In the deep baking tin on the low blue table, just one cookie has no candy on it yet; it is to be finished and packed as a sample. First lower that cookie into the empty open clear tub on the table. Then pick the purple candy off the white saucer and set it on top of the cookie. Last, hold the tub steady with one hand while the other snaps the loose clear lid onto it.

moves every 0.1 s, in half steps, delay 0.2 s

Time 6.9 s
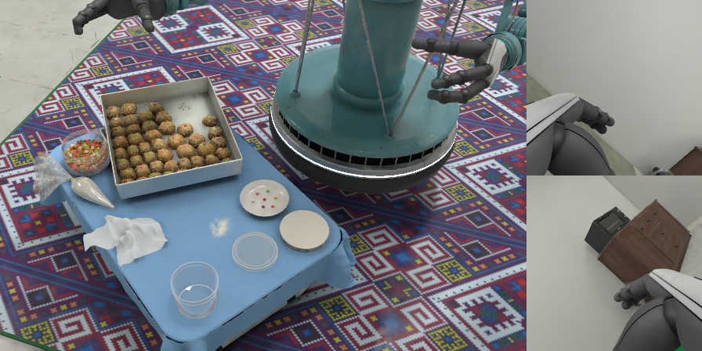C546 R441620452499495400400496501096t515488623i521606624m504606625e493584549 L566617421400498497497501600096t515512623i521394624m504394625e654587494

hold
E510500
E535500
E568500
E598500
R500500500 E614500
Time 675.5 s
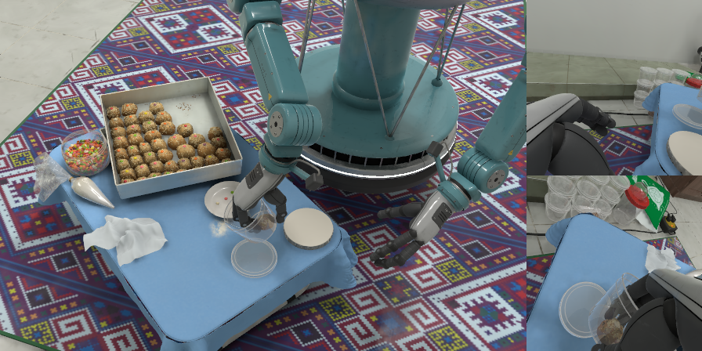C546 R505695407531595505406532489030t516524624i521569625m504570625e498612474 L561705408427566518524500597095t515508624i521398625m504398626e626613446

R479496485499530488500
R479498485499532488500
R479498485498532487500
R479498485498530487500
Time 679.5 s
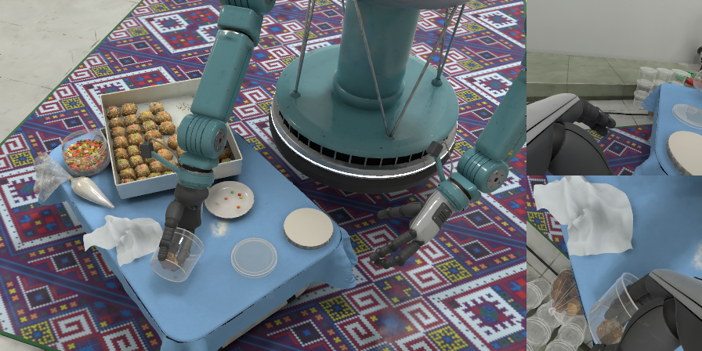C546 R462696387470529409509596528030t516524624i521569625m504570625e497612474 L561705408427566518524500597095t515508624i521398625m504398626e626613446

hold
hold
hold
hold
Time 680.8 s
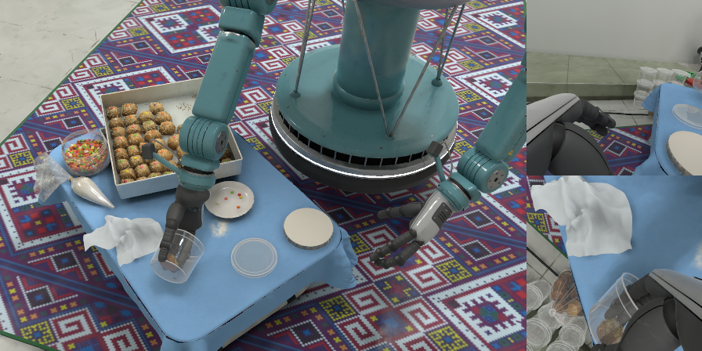C546 R462696387470529409509596528030t516524624i521569625m504570625e497612473 L561705408427566518524500597095t515508624i521398625m504398626e626613446

hold
hold
hold
hold
hold
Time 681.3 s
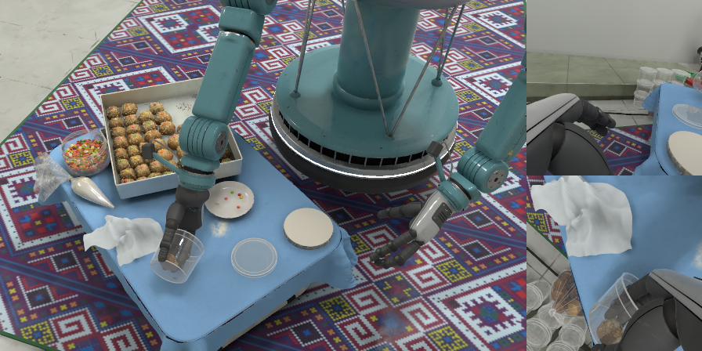C546 R462696387470529409509596528030t516524624i521569625m504570625e497612473 L561705408427566518524500597095t515508624i521398625m504398626e626613446

hold
hold
hold
hold
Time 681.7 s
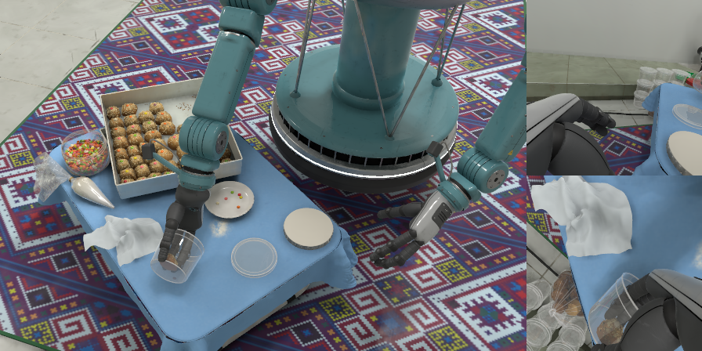C546 R462696387470529409509596528030t516524624i521569625m504570625e497612473 L561705408427566518524500597095t515508624i521398625m504398626e626613446

hold
hold
hold
hold
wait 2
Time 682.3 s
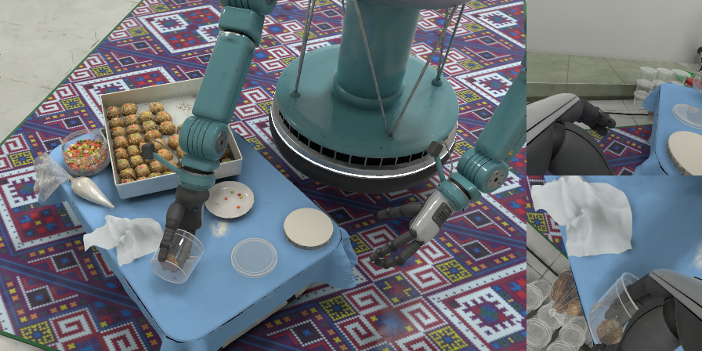C546 R462696387470529409509596528030t516524624i521569625m504570625e497612473 L561705408427566518524500597095t515508624i521398625m504398626e626613446

hold
hold
hold
hold
hold
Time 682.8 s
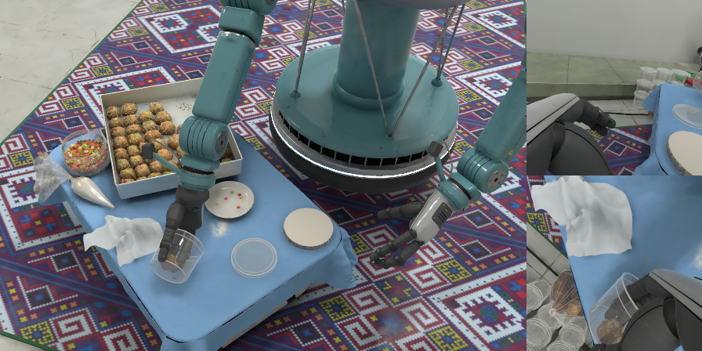C546 R462696387470529409509596528030t516524624i521569625m504570625e497612473 L561705408427566518524500597095t515508624i521398625m504398626e626613446

R498502501497500500500
R498502504496498501500
R499502506494498502500
R501502504494500502500
R501504504494500502500
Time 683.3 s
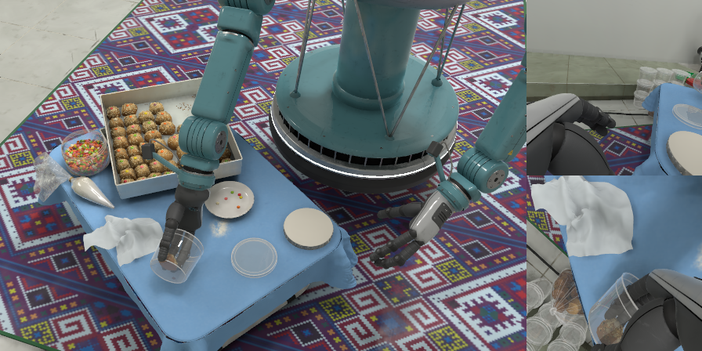C546 R462697388470527408508596525030t516524624i521569625m504570625e496613474 L561705408427566518524500597095t515508624i521398625m504398626e626613446

R501502504492500503500
R501500504492500503500
R502498503494500502500
R500500503494500502500
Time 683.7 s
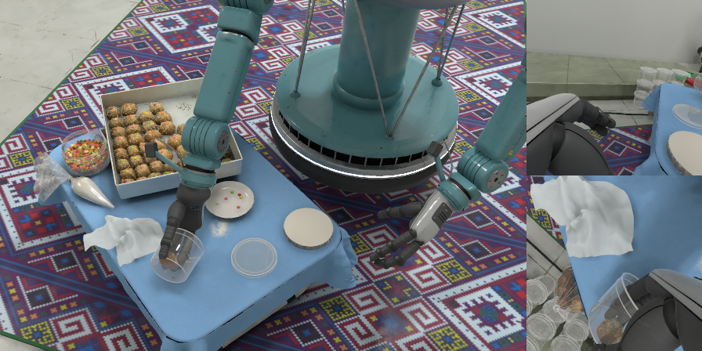C546 R462697389470521407506598520030t516524624i521569625m504570625e496613475 L561705408427566518524500597095t515508624i521398625m504398626e626613446

R500500503494500502500
R501500502496500501500
R502498503496500501500
R502498503496500501500
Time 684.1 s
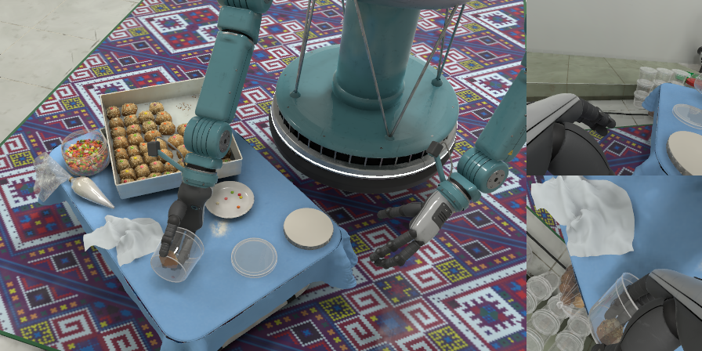C546 R463696389470517406505599516030t516524624i521569625m504570625e496613476 L561705408427566518524500597095t515508624i521398625m504398626e626613446

R501498502496500501500
R501498502497500502500
R500498503497500502500
R500498503494500502500
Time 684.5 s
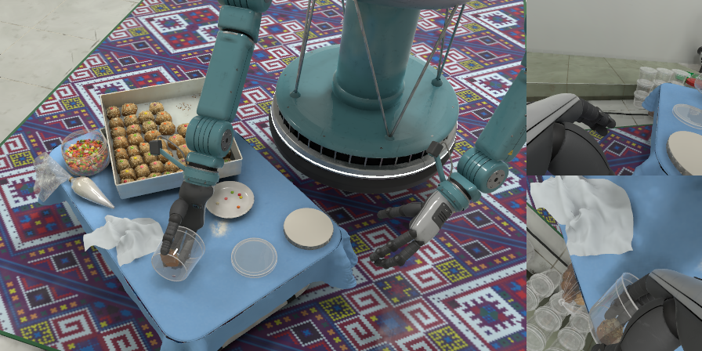C546 R463696390469514406504599514030t516524624i521569625m504570625e496613477 L561705408427566518524500597095t515508624i521398625m504398626e626613446

R501500502494500502500
R502500503496500501500
R501498502496500501500
R500498503496500501500
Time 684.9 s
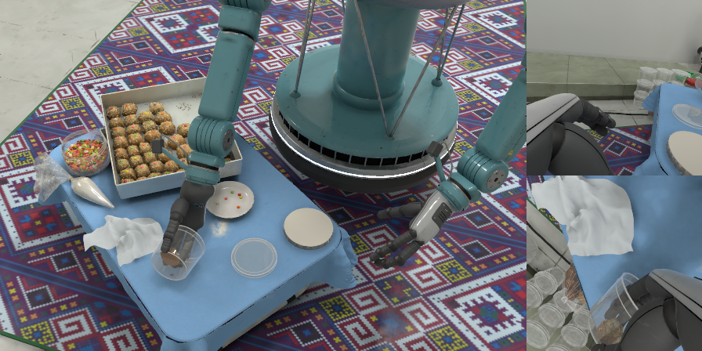C546 R463696390469510405503599510030t516524624i521569625m504570625e496613477 L561705408427566518524500597095t515508624i521398625m504398626e626613446

R501500504497500502500
R501498504497500502500
R501498502496500501500
R501500502496500501500
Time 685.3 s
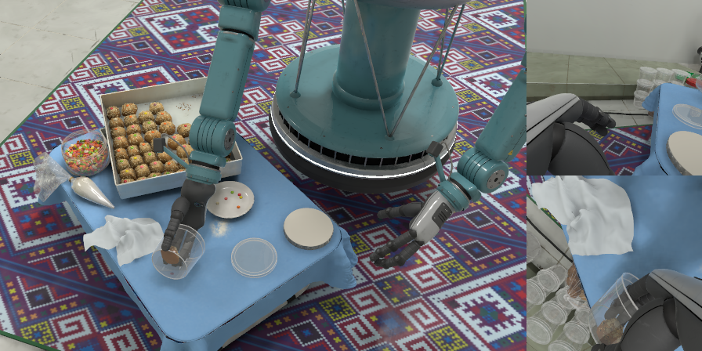C546 R463695391469507405502600507030t516524624i521569625m504570625e496613478 L561705408427566518524500597095t515508624i521398625m504398626e626613446

R500500503
R500500503498500501500
R500500500497500502500
R500500500
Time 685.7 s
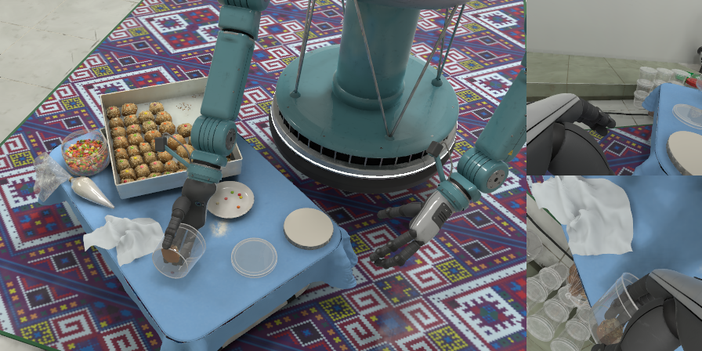C546 R463695391469505405501600505030t516524624i521569625m504570625e495613478 L561705408427566518524500597095t515508624i521398625m504398626e626613446

hold
hold
hold
hold
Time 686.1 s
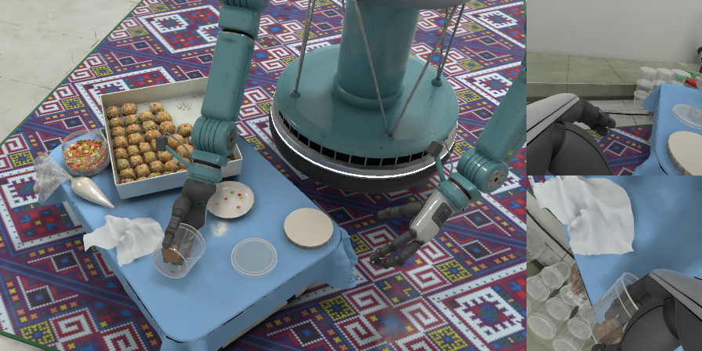C546 R463695391469504405500600504030t516524624i521569625m504570625e495613478 L561705408427566518524500597095t515508624i521398625m504398626e626613446

hold
hold
hold
hold
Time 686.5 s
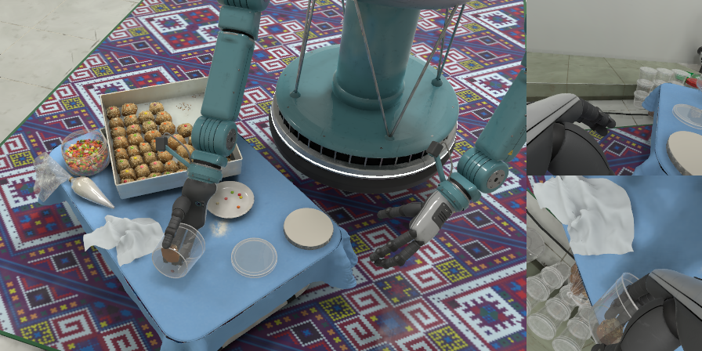C546 R463695391469504405501600504030t516524624i521569625m504570625e495613478 L561705408427566518524500597095t515508624i521398625m504398626e626613446

hold
hold
hold
hold
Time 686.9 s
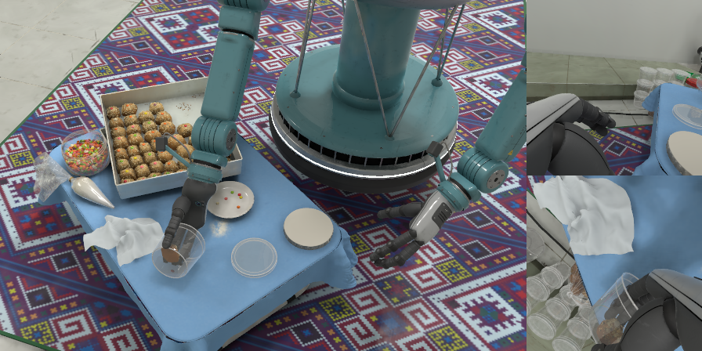C546 R463695391469504405500600504030t516524624i521569625m504570625e495613478 L561705408427566518524500597095t515508624i521398625m504398626e626613446

hold
hold
hold
hold
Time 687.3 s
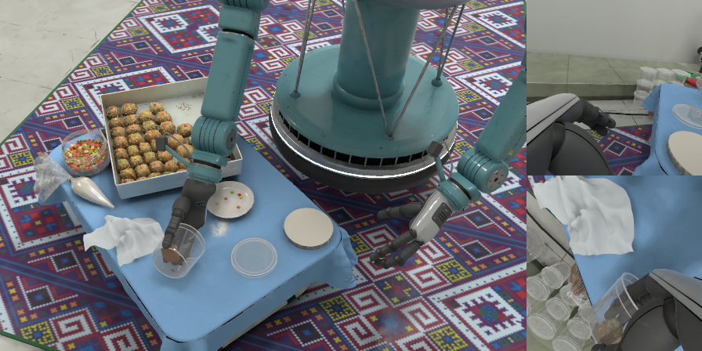C546 R463695391469504405501600504030t516524624i521569625m504570625e495613478 L561705408427566518524500597095t515508624i521398625m504398626e626613446

hold
hold
hold
hold
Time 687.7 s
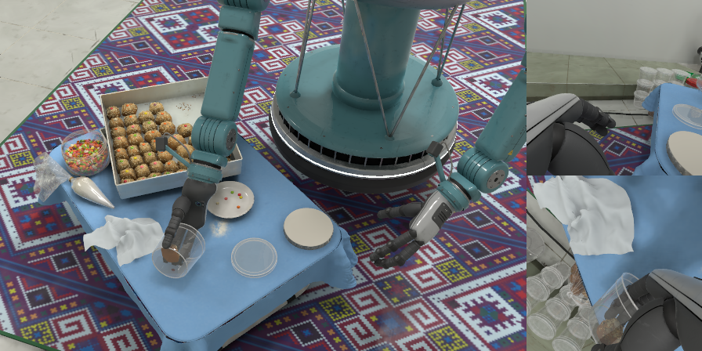C546 R463695391469504405501600504030t516524624i521569625m504570625e495613478 L561705408427566518524500597095t515508624i521398625m504398626e626613446

Ri500498500
hold
hold
hold
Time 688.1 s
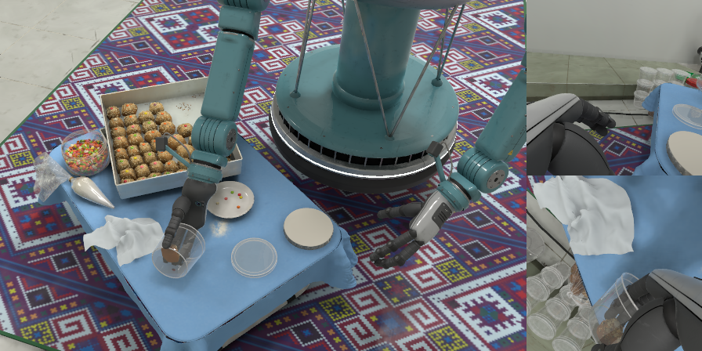C546 R463695391469504405501600504030t516524624i521570625m504570625e495613478 L561705408427566518524500597095t515508624i521398625m504398626e626613446

hold
hold
hold
hold
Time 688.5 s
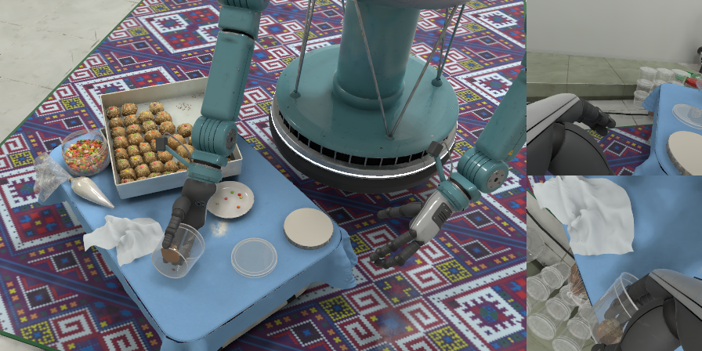C546 R463695391469504405501600504030t516524624i521570625m504570625e495613478 L561705408427566518524500597095t515508624i521398625m504398626e626613446

hold
hold
hold
hold
hold
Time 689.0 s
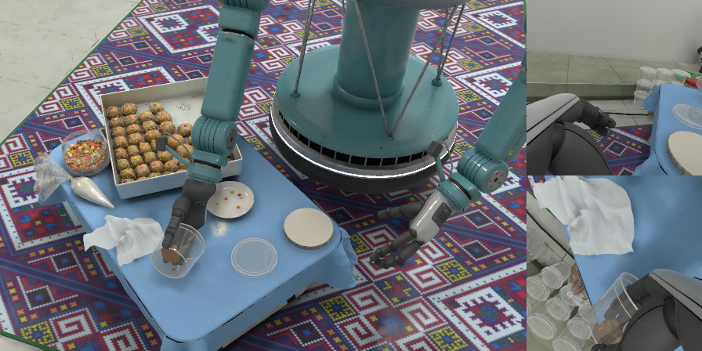C546 R463695391469504405501600504030t516524624i521570625m504570625e495613478 L561705408427566518524500597095t515508624i521398625m504398626e626613446

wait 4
R503500500499502498500
R503500500497502500500
R502500503
R500500503497500502500
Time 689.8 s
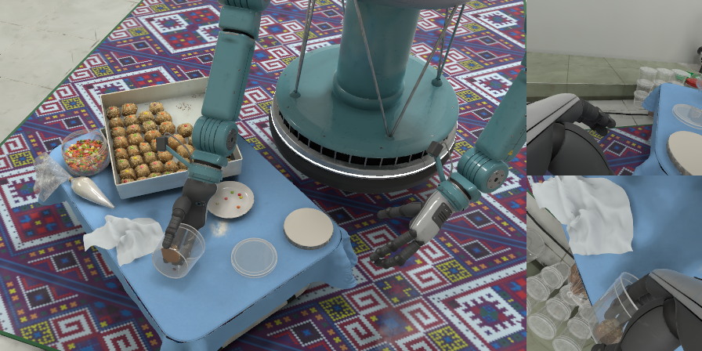C546 R464695391468503405501600503030t516524624i521570625m504570625e496613478 L561705408427566518524500597095t515508624i521398625m504398626e626613446

R501500502496500501500
R500498500
R501498502498500501500
R501500502498500501500
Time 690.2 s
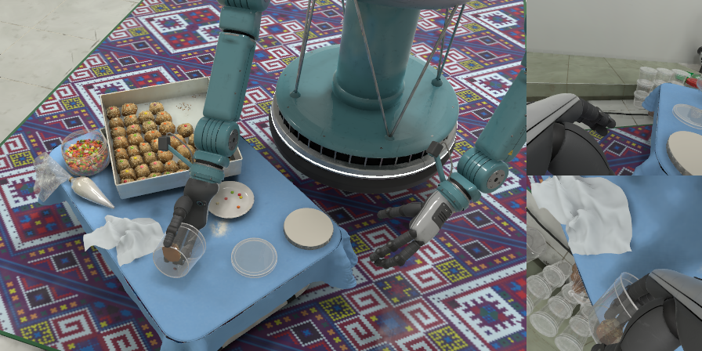C546 R464695392468501405500600501030t516524624i521570625m504570625e495613478 L561705408427566518524500597095t515508624i521398625m504398626e626613446

hold
hold
hold
hold
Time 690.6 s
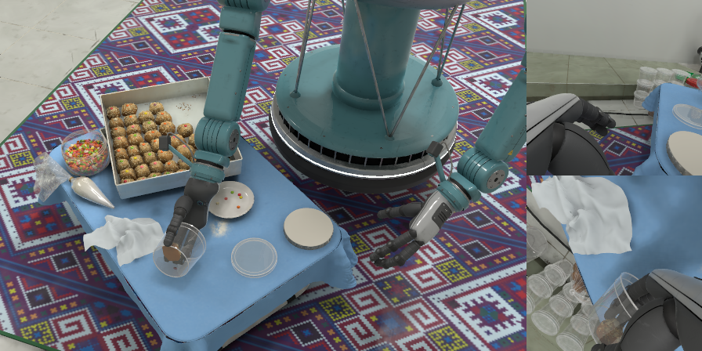C546 R464695392468500405500600500030t516524624i521570625m504570625e495613478 L561705408427566518524500597095t515508624i521398625m504398626e626613446

hold
hold
hold
hold
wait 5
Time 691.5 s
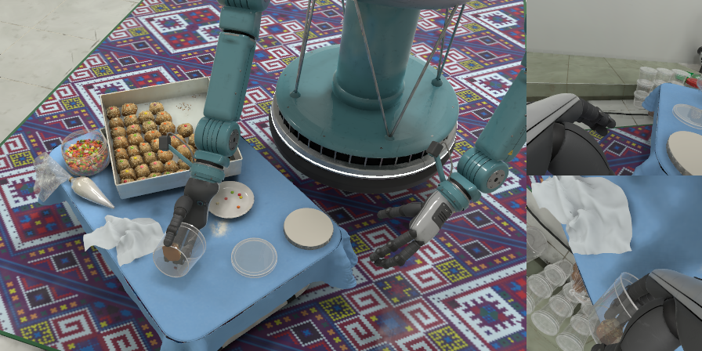C546 R464695392468500405500600500030t516524624i521570625m504570625e495613478 L561705408427566518524500597095t515508624i521398625m504398626e626613446

hold
hold
hold
hold
hold
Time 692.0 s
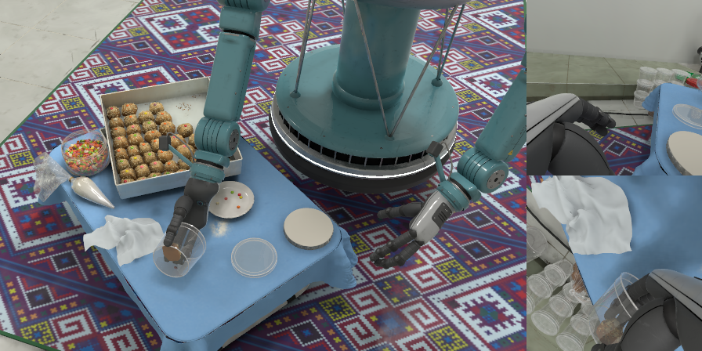C546 R464695392468500405500600500030t516524624i521570625m504570625e495613478 L561705408427566518524500597095t515508624i521398625m504398626e626613446

hold
Ri499497499
hold
hold
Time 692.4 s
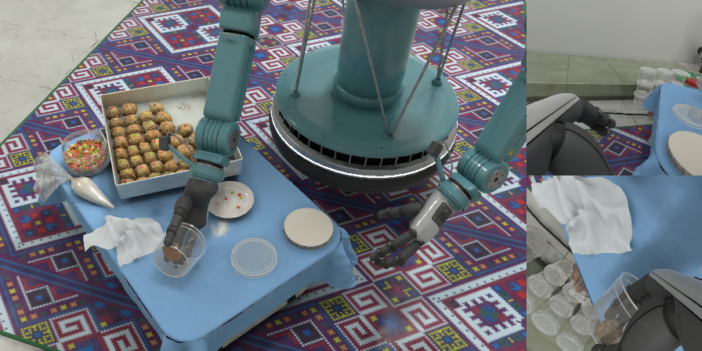C546 R464695392468500405500600500030t516524624i521570625m504570625e495613478 L561705408427566518524500597095t515508624i521398625m504398626e626613446

hold
hold
hold
hold
